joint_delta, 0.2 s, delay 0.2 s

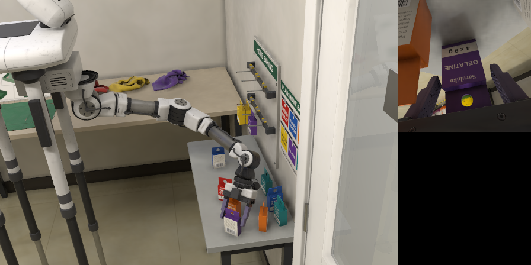R joints -11 75 99 65 -116 -70 86, 723 -334 61, -38 -42 -82, 74 -67 0, 74. Torso joints 676. Base. Camera 506 -1520 1093, 9 87 -48, 99 -14 -7

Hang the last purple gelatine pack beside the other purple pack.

R501497500499502501501479
